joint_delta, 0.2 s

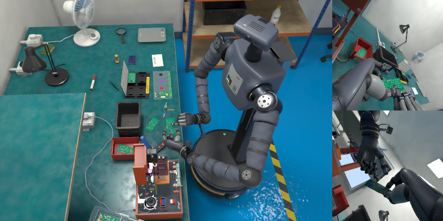R joints 12 20 -77 95 -106 -76 77, 436 -19 161, 97 -24 -8, 19 48 86, 0, tips 15 41 123, 16 53 125, 6 46 63, -10 43 56, -22 42 51. L joints 53 50 -93 98 22 19 124, 467 29 181, -26 -96 -13, -96 25 12, 27, tips 15 -18 124, 15 -75 126, 6 -44 74, -10 -40 66, -21 -39 59. Torso joints 738. Base. Camera 760 838 1542, -19 -56 -81, -95 32 0

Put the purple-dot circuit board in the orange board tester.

R503495497497498507493501t501509497i502489496m500499500r500500500l500500500 L499499501500500499499501t500500500i500500500m500500500r500500499l500500500 B500500500
